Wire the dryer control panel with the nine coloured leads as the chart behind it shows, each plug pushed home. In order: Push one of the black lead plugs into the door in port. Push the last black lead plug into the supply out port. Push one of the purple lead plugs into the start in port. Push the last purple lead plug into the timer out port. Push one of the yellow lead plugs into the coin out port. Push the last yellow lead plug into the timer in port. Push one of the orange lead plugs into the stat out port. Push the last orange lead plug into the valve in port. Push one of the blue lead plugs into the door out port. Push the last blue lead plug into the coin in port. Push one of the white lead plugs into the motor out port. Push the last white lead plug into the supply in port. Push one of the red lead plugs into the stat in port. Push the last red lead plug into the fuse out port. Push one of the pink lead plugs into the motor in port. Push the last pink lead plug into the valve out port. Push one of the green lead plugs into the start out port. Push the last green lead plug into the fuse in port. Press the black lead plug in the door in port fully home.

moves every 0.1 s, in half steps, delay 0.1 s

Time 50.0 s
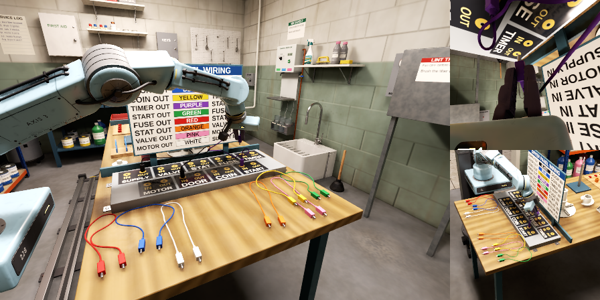C520 R516554441517587546406500535010e442500370

R540506566516534492500
R539516562514532490500
R537530556510532491500
R528542544508530492500
R520550530508526492500
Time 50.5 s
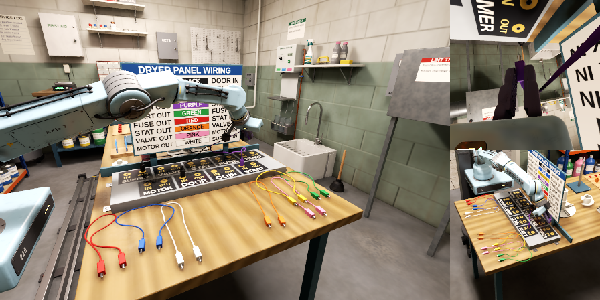C520 R526557458538579548421500562010e441513386

R512548515
R505542505502504499500
R502526501500502500500
hold
hold
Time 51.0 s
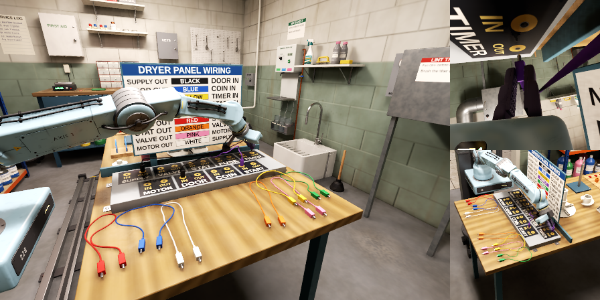C520 R529569462547575546429500571010e440521391

R500500500
R500502500
R502506499
R502510501502500499500
R502512501
R500512500
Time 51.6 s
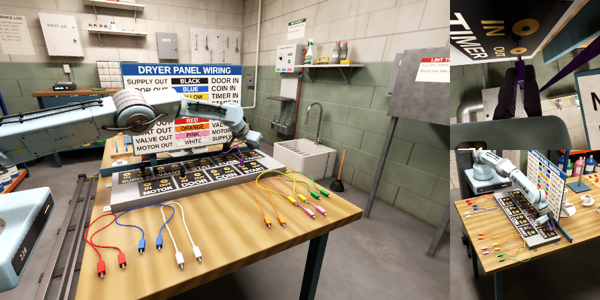C520 R530570463547575546429500571010e441522391

R500518500
R500524500
R500534500
R500540500
R500542500
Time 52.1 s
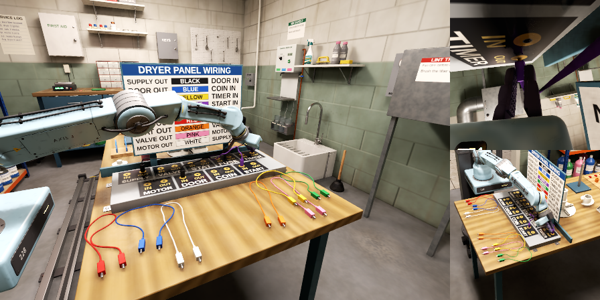C520 R530572463548574547429500571010e441522390

R500530500
R500516500497500505500
R500502500
R500500500
hold
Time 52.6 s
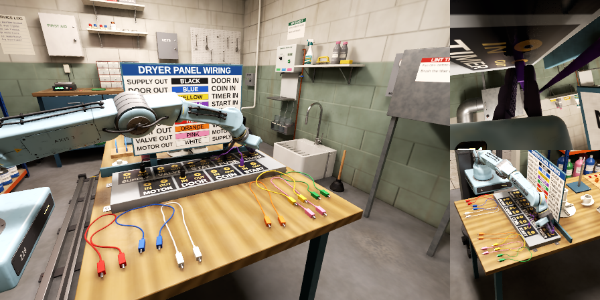C520 R530573463547575547429500571010e441523391

hold
R500500500500500500519
hold
hold
hold
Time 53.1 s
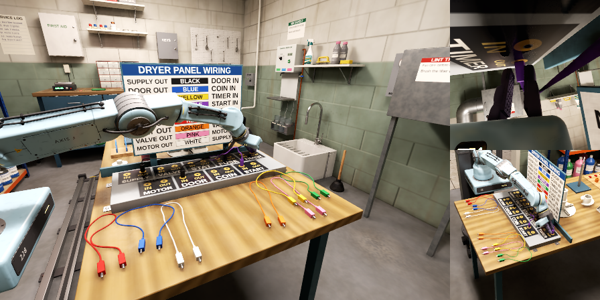C520 R530573463547575547429500571020e441523391

hold
hold
R495488495
R482470488
R470454479497496503500e499426465
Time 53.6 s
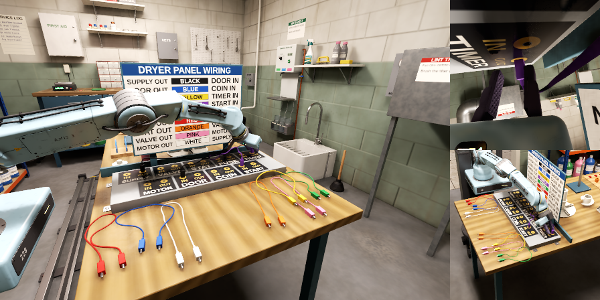C520 R529571462547575547429500571029e441521390

R462446473490490509500
R461442469485482514500
R460440465482476517500
R463444460480474518500
R464446458477474516500
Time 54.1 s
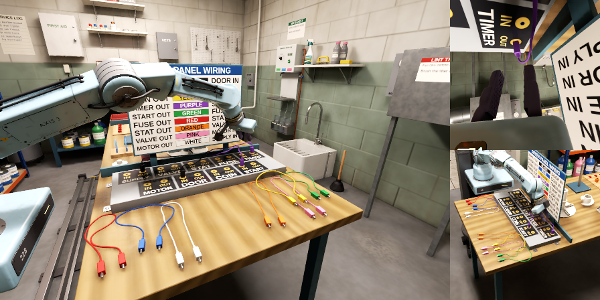C520 R519556454532585543420500560029e440504382

R467452453475474515500
R471462444474474513500
R477474436474474513500
R482482432474474513500
R487492433474474511500
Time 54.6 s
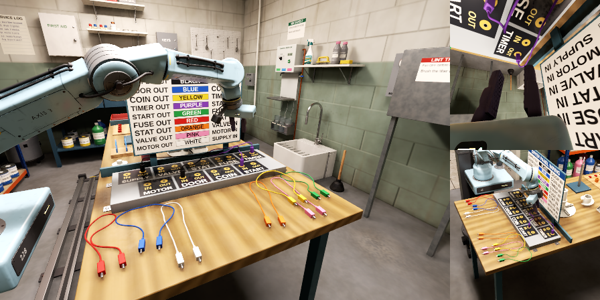C520 R511545439512596527408501539029e438497379

R491498434473474509500
R496502435471472509500
R498506438471472508500
R501508442472474505500
R506510443472474503500
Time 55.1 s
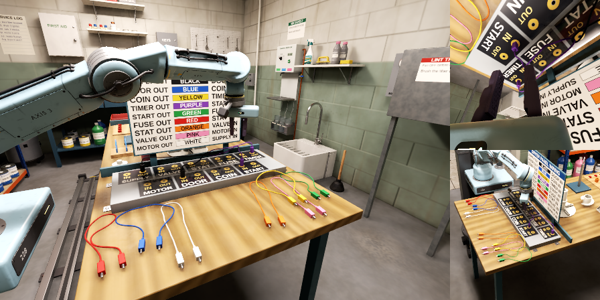C520 R509545421500600503401500515029e438498378

R511512446471474501500
R513512447471474501500
R516514448471474499500
R518518450470474497500
R522518451472474495500
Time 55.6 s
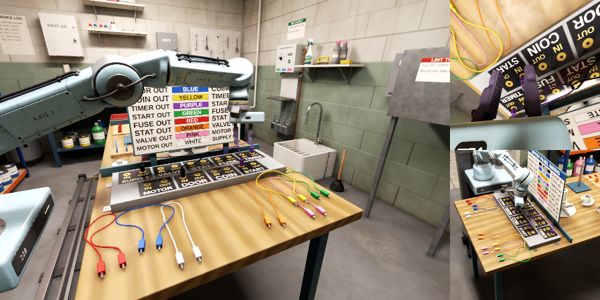C520 R512549406502597476400500490029e439501380

R525518454474474494500
R530520457474474494500
R533522460473474492500
R537524461473474491500
R542524464474474488500
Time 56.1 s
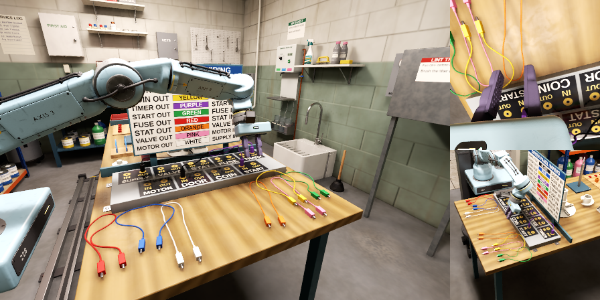C520 R520554394516588454406500466029e440503380

R547530467476474488500
R550532470476474486500e511520495
R553534474476474486500
R559538481478476485500
R558542485481478484500
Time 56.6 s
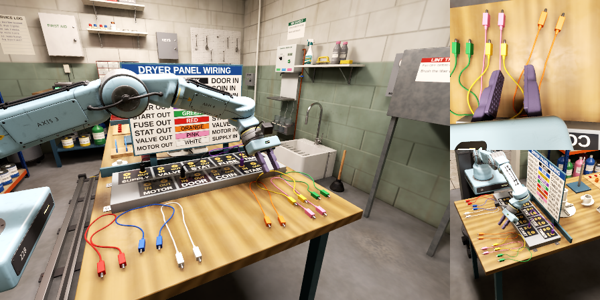C520 R534563386539572442417500444029e442508380

R548546487484478486500
R534544489486482487500
R521544493492488492500
R511532495495494495500
R503514497
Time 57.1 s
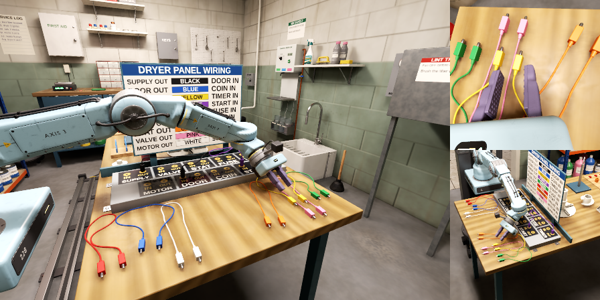C520 R544574383555559441427500432029e445519381

hold
hold
R500500500
R505508497
R515520488
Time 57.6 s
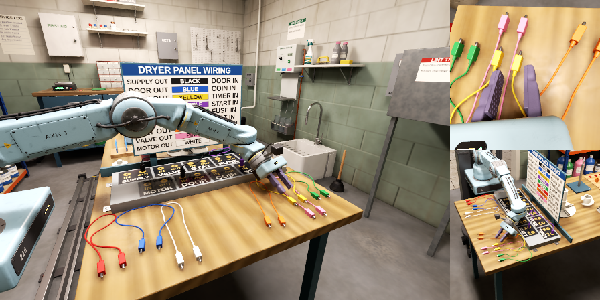C520 R544575383555559441427500432029e445521381

R520528482
R518526483
R512516489
hold
R502500499
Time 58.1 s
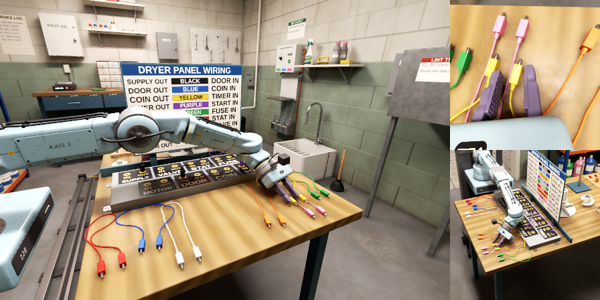C520 R548581379555559441427500432029e447530380

hold
hold
R498500501500500500470
hold
hold
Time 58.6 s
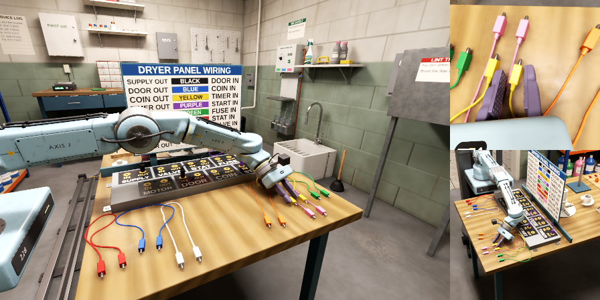C520 R548581379555559441427500432021e447530380

hold
hold
hold
R500496500503500503500
R498486501508500508500
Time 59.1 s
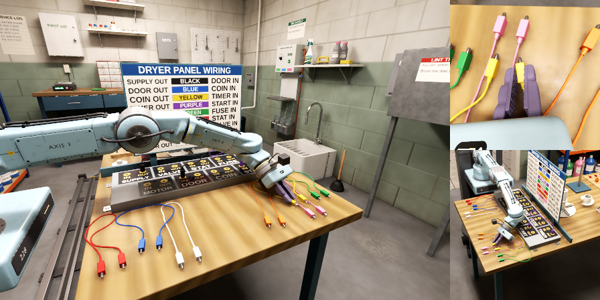C520 R548581379555559441427500432010e447530380

R494472500516502514500
R487460497522502521500
R487466497519500518500
R492484500510500508500
hold
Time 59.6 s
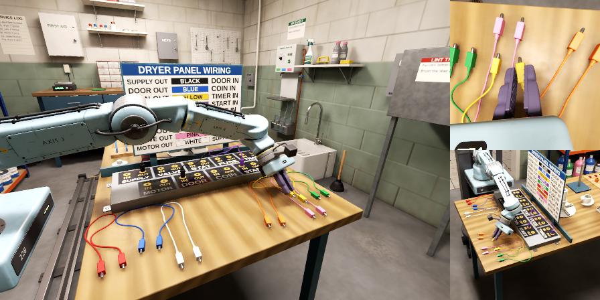C520 R546573379546574450426500432010e448523375

hold
R500498500500500500500
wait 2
R485480498505500505500
R467458494513502511500
R445448487519504516500
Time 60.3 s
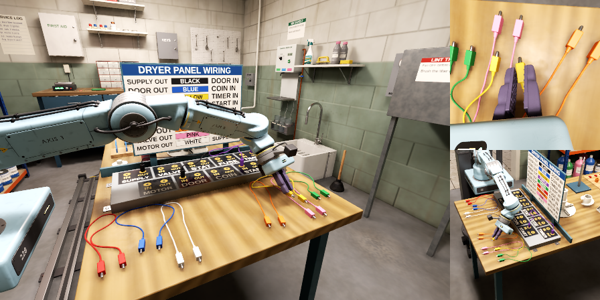C520 R545572379544576452426500432010e447518374

R428458484520504520500e476392440
R415462483522504521500
R408466480524506523500
R404468481527508524500
R406468481527510524500
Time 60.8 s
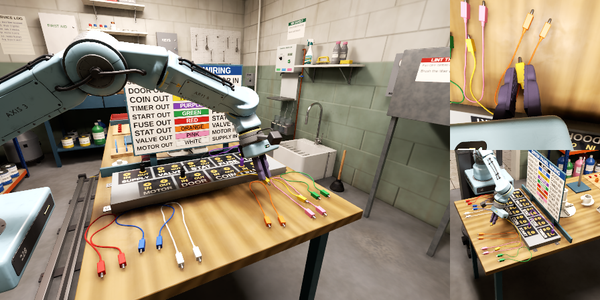C520 R525560375529590467424500435010e440490358

R406468481527510524500
R409468482526510522500
R409468482526512520500
R407468485526514520500
R406466487528514520500
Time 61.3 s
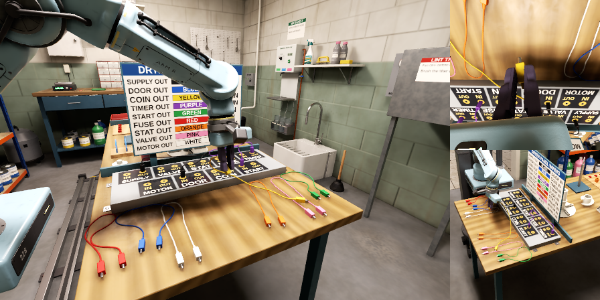C520 R499552370508599489419500442010e428472341

R409466493528514520500e448458441
R412468512527516518500
R423474537527518516500
R461488566526520514500
R506504585526520514500
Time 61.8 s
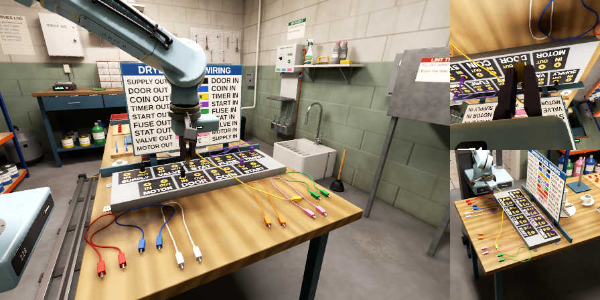C520 R475543372493599514411500454010e414460329

R537518594524520512500
R548522589523520510500
R556522587523522509500
R559524584522524505500
R559526584521524503500
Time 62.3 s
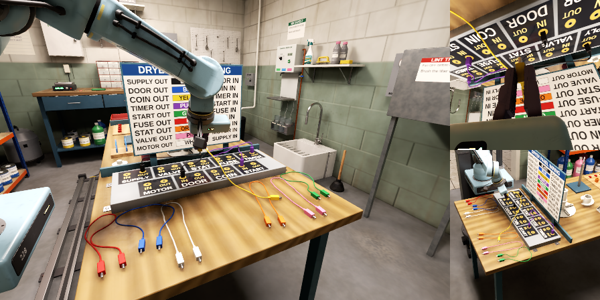C520 R484547396487592538404498472010e428472334

R561528583521524503500
R557538578517524504500
R550546566515522500500
R537556548512518499500
R525560531510516499500
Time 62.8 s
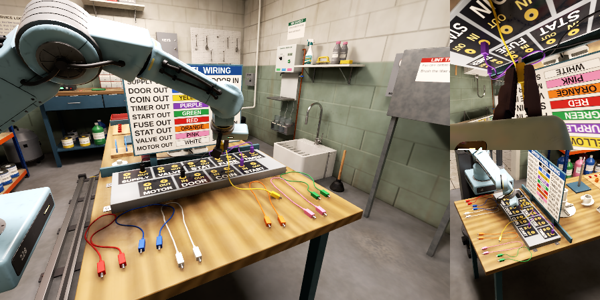C520 R499556417495584555400498493010e440488343

R514556515506510498500
R505546505504504499500
R500528500
hold
hold
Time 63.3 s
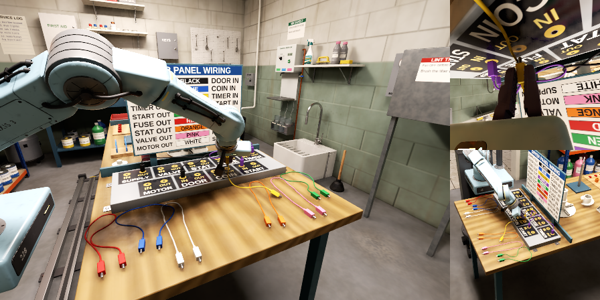C520 R502569421499580560400499500010e445496344

hold
hold
hold
hold
R506480500
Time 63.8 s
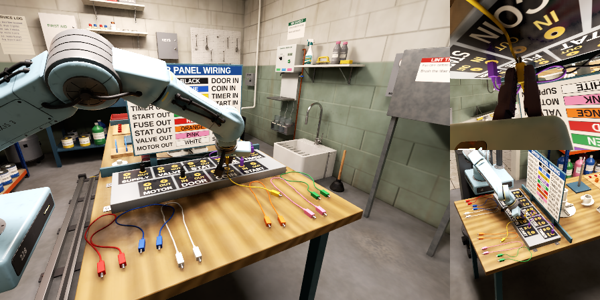C520 R502569421499580560400499500010e445496344

R513462501
R525464502
R534482504
R528510503
R511532501
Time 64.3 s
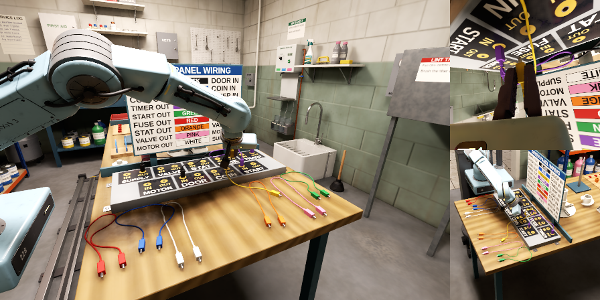C520 R507562422499580559400499500010e445497347

R494536500
R479526499
R470510497
R468500496
R479498497
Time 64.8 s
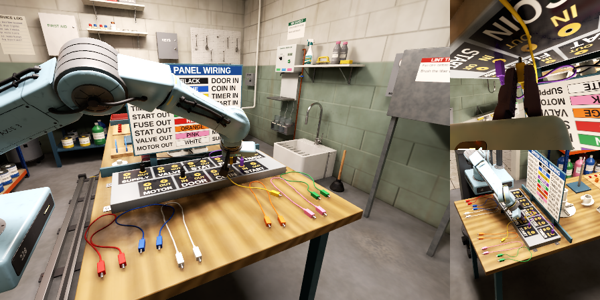C520 R505569422499580560400499500010e446498345

hold
hold
hold
R500506500498500501500
R501512502
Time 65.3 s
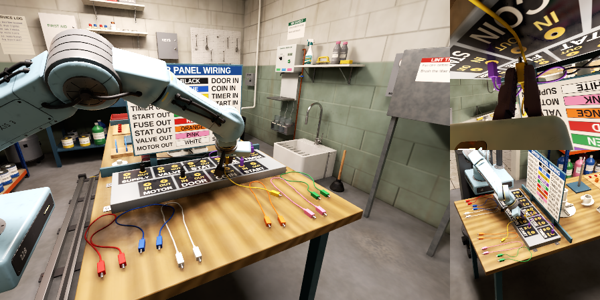C520 R502569421499580559400499500010e445496344

R501514502
R500514500
R498516501
R498522501
R500530500
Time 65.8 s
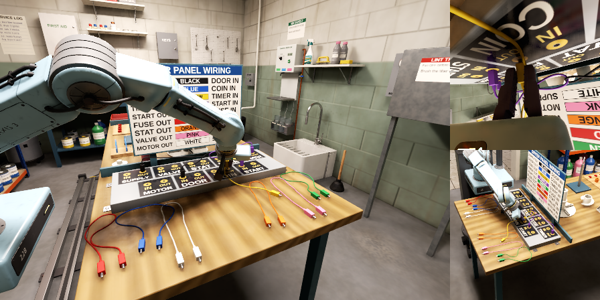C520 R502573421500581559400499500010e446498345

R500536500
R501532502
R501530502
R501516502
R501502502
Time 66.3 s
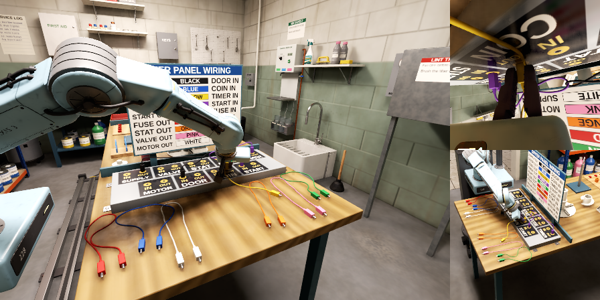C520 R502574421500580560400500500010e446499344

R501498502
hold
hold
R500498500500500500513
hold
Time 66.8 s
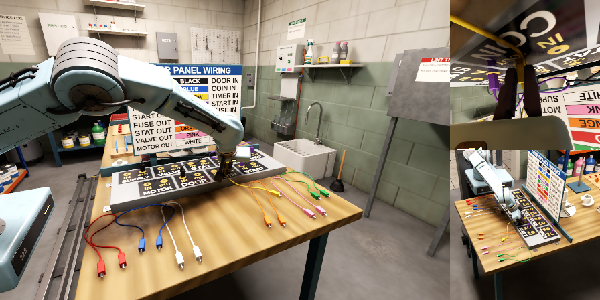C520 R502574421499581559400499500010e446499345

hold
hold
R500490494
R497470480
R494454469494498500500
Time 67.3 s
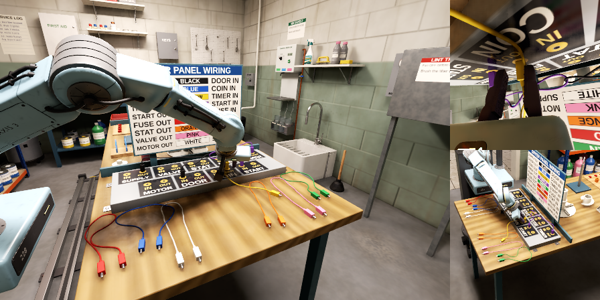C520 R502572421499581559400499500023e446498344

R495446464484492500500
R498446469475488498500
R504448474468484498500
R507452480467482498500
R512454484466484496500
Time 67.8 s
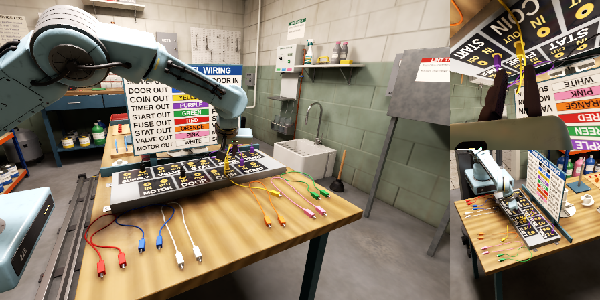C520 R502557412495591541400499491023e440487347

R515456486466484494500
R517458487465482493500
R523466486465482493500
R531476484465482493500
R539492482465482491500
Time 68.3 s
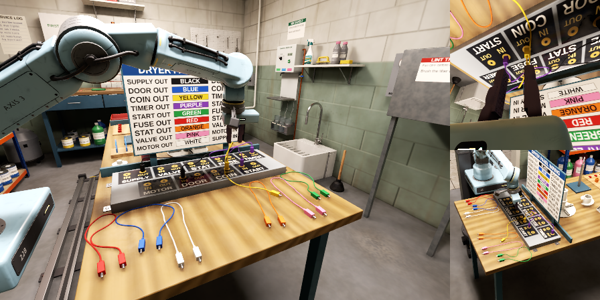C520 R507546408497600509403499475023e437487362

R538508480466484488500
R538522480468484488500
R537528482468482488500
R535530483467482486500
R535530483467482486500
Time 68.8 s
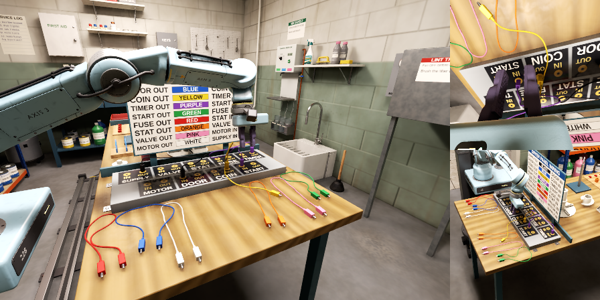C520 R517550403509597479408500460023e440499376

R535530483469482483500
R533534485471484483500
R533532483470484481500
R531536486470482481500
R529536484472482480500
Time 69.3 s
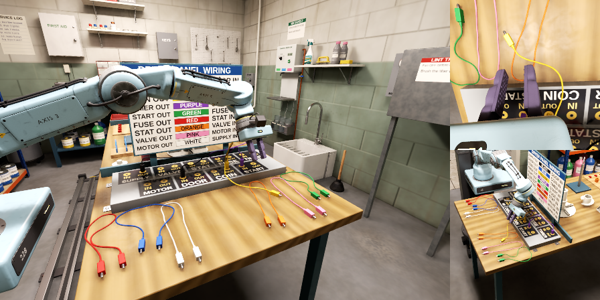C520 R526559398529584454415500447023e440506383

R527540485472482480500
R526544487474484478500
R522546488476484477500e499514513
R516544490481486482500
R512544491487490489500
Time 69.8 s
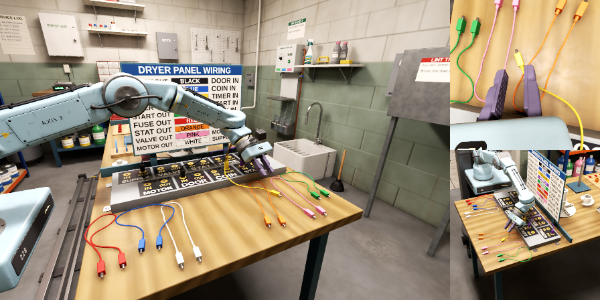C520 R533570394551564442425500434023e439510387

R507532494492496494500
R503514497
hold
hold
hold
R511514493
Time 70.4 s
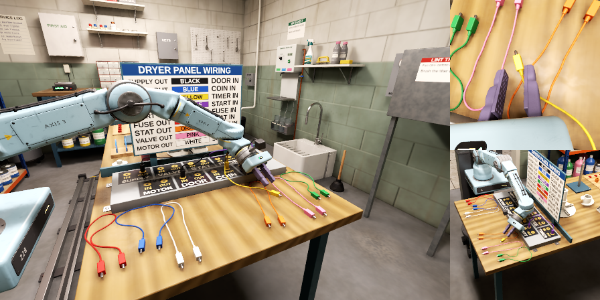C520 R534575393555559441427500432023e440514389

R521528484
R522530482
R515520486
R507512494
hold
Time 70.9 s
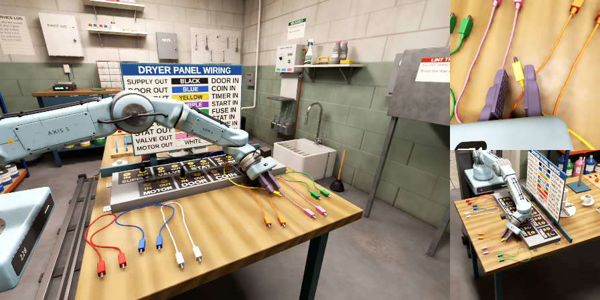C520 R538581390555559441427500432023e442521387

R500500500
hold
R500500500500502500476
hold
hold
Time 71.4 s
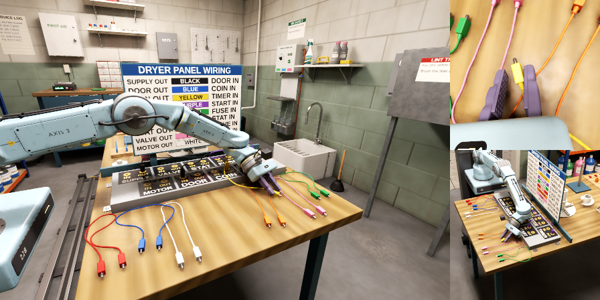C520 R539581390555559440426500432023e443522387

hold
hold
hold
R500498500502500501500
R500490500505500505500
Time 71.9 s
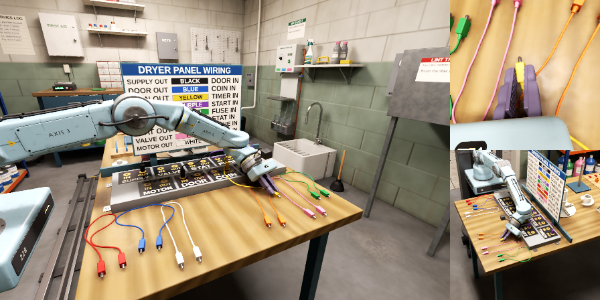C520 R539581390555559440426500433010e443522387

R498478501511500512500
R499466502519500518500
R499462502524500521500
R499476502516500514500
R500492500
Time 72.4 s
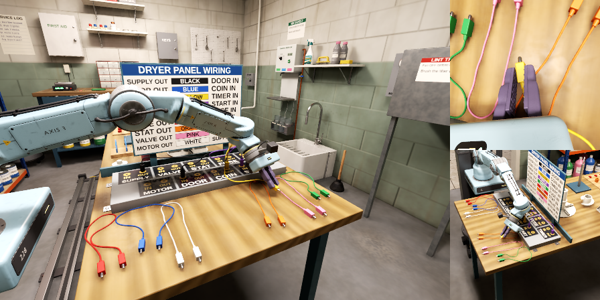C520 R538575390547572449426500432010e444516382

hold
hold
R489480507505510505500
R474462513513520511500
R457460517518524514500
